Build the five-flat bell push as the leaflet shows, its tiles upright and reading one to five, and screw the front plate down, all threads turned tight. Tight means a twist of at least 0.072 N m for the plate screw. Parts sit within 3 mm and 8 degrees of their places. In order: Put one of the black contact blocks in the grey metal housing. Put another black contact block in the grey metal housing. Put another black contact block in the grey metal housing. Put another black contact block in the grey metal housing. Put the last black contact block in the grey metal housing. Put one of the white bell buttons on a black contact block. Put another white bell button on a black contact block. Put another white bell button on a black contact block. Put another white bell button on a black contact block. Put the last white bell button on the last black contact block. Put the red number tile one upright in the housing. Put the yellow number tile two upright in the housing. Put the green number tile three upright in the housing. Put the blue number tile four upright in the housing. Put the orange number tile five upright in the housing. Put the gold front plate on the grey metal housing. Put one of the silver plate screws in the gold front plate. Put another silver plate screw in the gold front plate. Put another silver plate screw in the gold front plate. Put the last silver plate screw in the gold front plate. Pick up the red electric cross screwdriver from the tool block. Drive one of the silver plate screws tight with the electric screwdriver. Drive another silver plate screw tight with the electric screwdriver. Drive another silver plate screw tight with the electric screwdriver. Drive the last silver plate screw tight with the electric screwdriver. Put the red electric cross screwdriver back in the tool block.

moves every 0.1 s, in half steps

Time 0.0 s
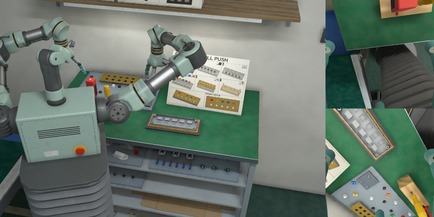C537 R495744638500600500402500482142t500418647i571541647m429541647e531678577 L386735636500600500598500519142t500582647i571459647m429459647e324690607

R498496496 L498498496
B500500498
B501500493
B502500486
B503501478
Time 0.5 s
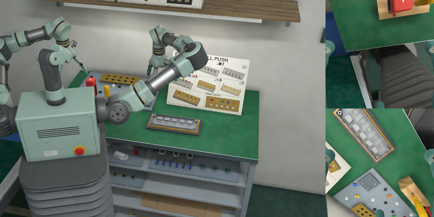C537 R498744636500600500401500485142t500418647i571541647m429541647e532678575 L389735636500600500599500516142t500582647i571459647m429459647e325690609

B504501470
B504501463
B505500457
R500498497 B506500451
B507501444
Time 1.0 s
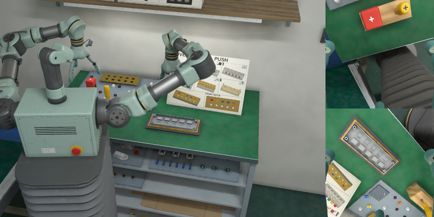C537 R513744623500600500400500500142t500418647i571541647m429541647e537678559 L406735640500600500600500501142t500582647i571459647m429459647e337690621

B508501438
R497496498 B509501434
B509501430
B509501425
B509501421
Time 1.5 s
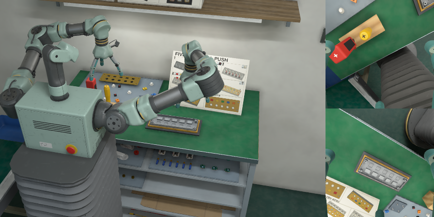C537 R534744597500600500403500526142t500418647i571541647m429541647e540678530 L435735641500600500597500475142t500582647i571459647m429459647e362690639

B510501419
B511501417
B511501415
B511501414
B511501413
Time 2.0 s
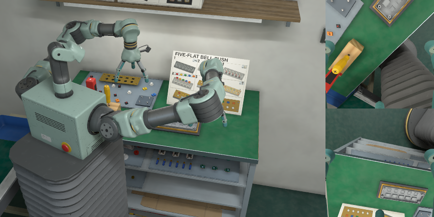C537 R549745559500600500416500554142t500418647i571541647m429541647e535678494 L468735631500600500584500446142t500582647i571459647m429459647e399690652

B511501414
B510501415
B510501417
B510501419
B510501422
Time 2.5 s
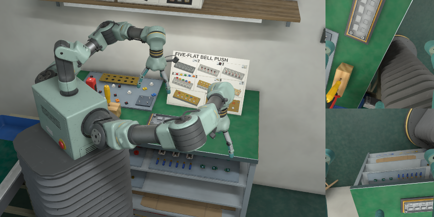C537 R551745518500600500436500577142t500418647i571541647m429541647e518678460 L496735612500600500564500423142t500582647i571459647m429459647e437689653

B509501426
B509501431
B508501435
B507500440
B507500445
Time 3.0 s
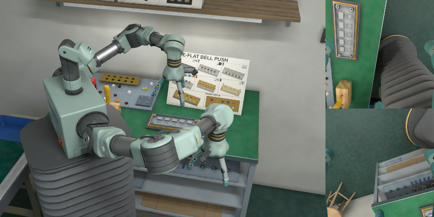C537 R545744487500600500457500590142t500418647i571541647m429541647e497678438 L514735592500600500544500410142t500582647i571459647m429459647e467690645

B506501452
B505501458
B504501465
B504501472
B503500480
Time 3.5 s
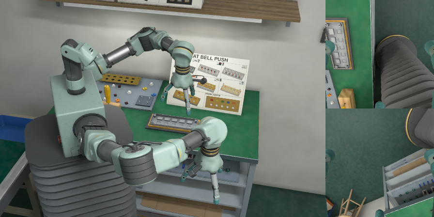C537 R538744471500600500469500595142t500418647i571541647m429541647e483678428 L521735579500600500531500405142t500582647i571459647m429459647e484690638

B502500487
hold
hold
hold
L496498524t500492500i493504500m507504500
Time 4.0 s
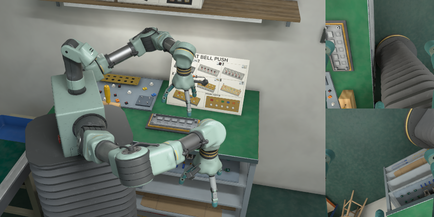C537 R537744470500600500471500596142t500418647i571541647m429541647e481678427 L522735577500600500530500404142t500582647i571459647m429459647e486690636

L494498547500498500500t500488500i489506500m511506500
L493498583500488500500t500489500i490506500m510506500
L490498608501474498500t500492500i491505500m509505500
L488498628501464498500t500494500i490506500m510506500
L486498637500460497500t500495500i490506500m510506500
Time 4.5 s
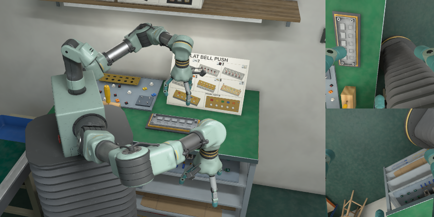C537 R537744470500600500471500596142t500418647i571541647m429541647e481678427 L521735596500600500543500410111t500566647i554469647m446469647e480690648

L486496642500460497500t500494500i491505500m509505500
L486498642502460497500t500493500i490506500m510506500e435512582
L484500641502460497500t500492500i490506500m510506500
L483504639502460497500t500492500i490506500m510506500
L474510638501458498500t500491500i490506500m510506500
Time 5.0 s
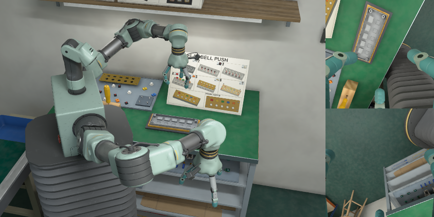C537 R537745470500600500471500596142t500418647i571541647m429541647e481678427 L519736624502600501566499425081t500554647i539477647m461477647e466692666

L465518637500458497500t500491500i490506500m510506500
L452528630500460497500t500492500i489506500m511506500
L441540622500460497500t500489500i489506500m511506500
L430552610501460498500t500488500i489506500m511506500
L422562597500460497500t500487500i489507500m511507500
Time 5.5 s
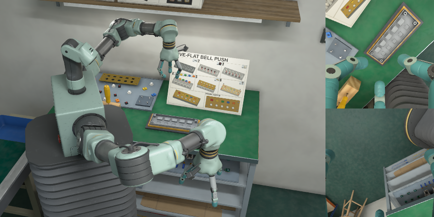C537 R537744470500600500471500596142t500418647i571541647m429541647e481678427 L509743649504600501585498447046t500538647i524486647m476486647e448698680

L412570583501460496500t500487499i495503499m505503499
L406576571501458496500t500487499i494503499m506503499
L401580560500458497500t500487500
L399582553500458497500t500494498i489506496m511506496
L398584548500460497500t500498500i499501500m501501500
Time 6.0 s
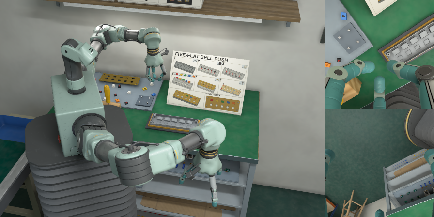C537 R537744470500600500471500596142t500418647i571541647m429541647e481678427 L490759663506600503596495474018t500521646i513492645m487492645e426710690

L397584545500460497500t500495498i495503498m505503498
L396586544500460497500t500486494i487508492m513508492
L396586544498460496500t500501501i501500501m499500501
L397586545498460496500t500497499i496503498m504503498
L397584545498460496500t500506504i509494505m491494505
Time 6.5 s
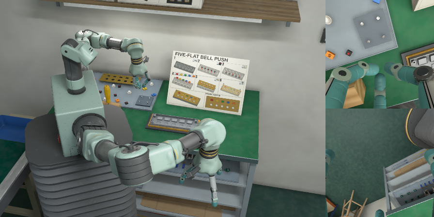C537 R537744470500600500471500596142t500418647i571541647m429541647e481678427 L469778673507600503600493502007t500515644i509495643m491495643e400719692

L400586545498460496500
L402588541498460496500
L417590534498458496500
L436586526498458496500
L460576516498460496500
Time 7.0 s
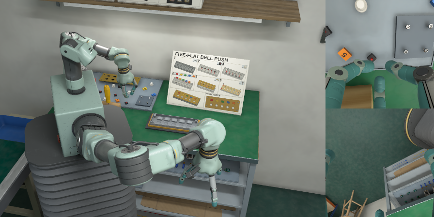C537 R537744470500600500471500596142t500418647i571541647m429541647e481678427 L453796680509600504595490531021t500519647i516491647m484491647e381720689

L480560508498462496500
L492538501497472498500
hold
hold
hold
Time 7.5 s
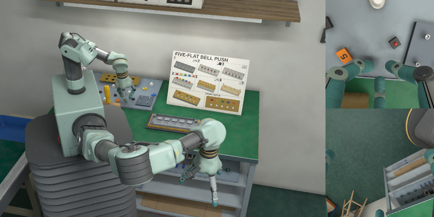C537 R537744470500600500471500596142t500418647i571541647m429541647e481678427 L451802681509599504589490545021t500519647i516491647m484491647e380720688

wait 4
L498496499
hold
hold
L508486510
L520476524
L537476541503494500500
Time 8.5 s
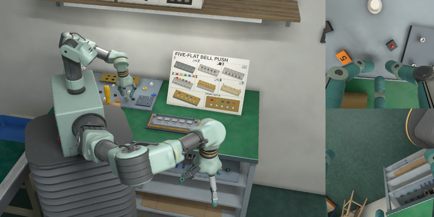C537 R537744470500600500471500596142t500418647i571541647m429541647e481678427 L452801682509599504589490545021t500519647i516491647m484491647e380720689

L548486551503490500500
L543504547503486500500
L531514536500484500500
L516514519500488500500
hold
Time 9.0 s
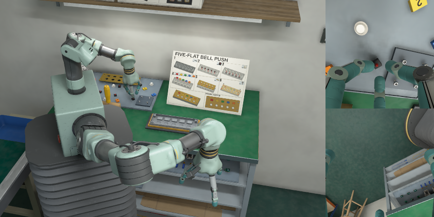C537 R537744470500600500471500596142t500418647i571541647m429541647e481678427 L460802691509599506584490553021t500519647i516491647m484491647e387721690

hold
hold
hold
hold
L499510502
L500520503
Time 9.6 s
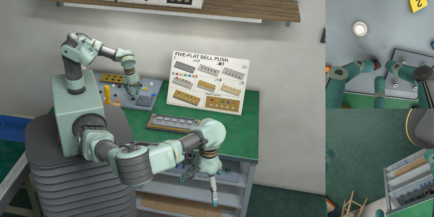C537 R537744470500600500471500596142t500418647i571541647m429541647e481678427 L460803691509599506584489553021t500519647i516491647m484491647e388722690

L499524502
L500518500t500496500i497502500m503502500
L498512499t500495500i496503500m504503500
Lt500495500i496503500m504503500
L498502499t500495500i495503500m505503500
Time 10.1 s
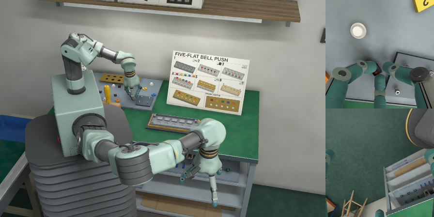C537 R537744470500600500471500596142t500418647i571541647m429541647e481678427 L460806691509599506584489553013t500514647i513493647m487493647e389722691

Lt500495500i495502500m505502500
Lt500495500i495502500m505502500
Lt500495500i499500499m501500499
Lt500495500
Lt500498499i493503497m506503497
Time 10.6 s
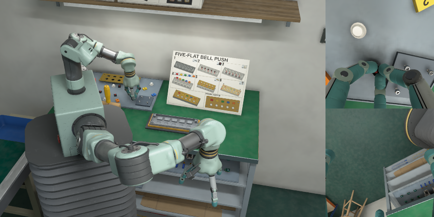C537 R537744470500600500471500596142t500418647i571541647m429541647e481678427 L460806691509599506584490553005t500505647i512494647m488494647e389723691

Lt500499498i492504497m508504497
hold
L500496500
L500494500
L500486500
L498476499
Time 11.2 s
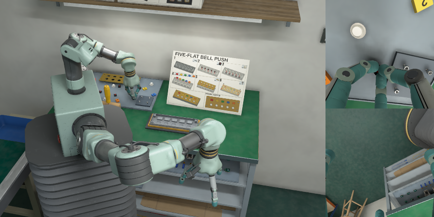C537 R537744470500600500471500596142t500418647i571541647m429541647e481678427 L461805691509599506584489553004t500506645i511496647m489496647e389722691

L499456494
L505438486500498500500
L524434458500486500500
L544442431500474500500
L561462403500466500500
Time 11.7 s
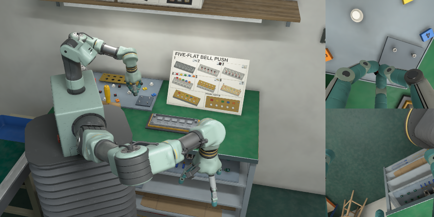C537 R537744470500600500471500596142t500418647i571541647m429541647e481678427 L463796686509599506581489558004t500506645i511496647m489496647e390722691

L570478390499462502500e606510513
L573492385499460502500
L575496384499460502500
L573498383500460500500
L573498383500460500500
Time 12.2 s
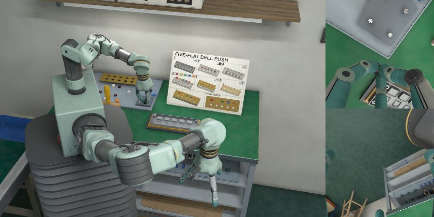C537 R537744470500600500471500596142t500418647i571541647m429541647e481678427 L480793661506599508560490579004t500506645i511496647m489496647e414724692

L573498383500460500500
L572500384500460500500
L566504392500460497500
L558510407500460497500
L541522431501460498500
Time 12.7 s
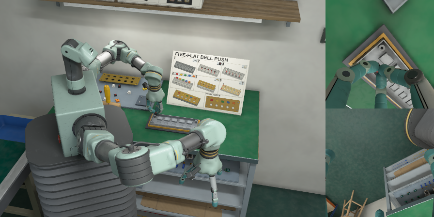C537 R537745470500600500471500596142t500418647i571541647m429541647e481678427 L494795640504599510535489593004t500506645i511496647m489496647e441730685

L526530457501462498500e554528472
L511526481500472500500e529518484
L502514494
hold
hold
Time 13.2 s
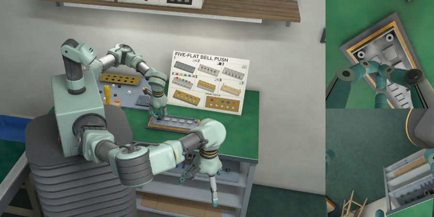C537 R537744470500600500471500596142t500418647i571541647m429541647e481678427 L496799636502599511521489597004t500506645i511496647m489496647e448733681

hold
L497508500500502497500
L496520499
L494524501
L496522502
L497516500
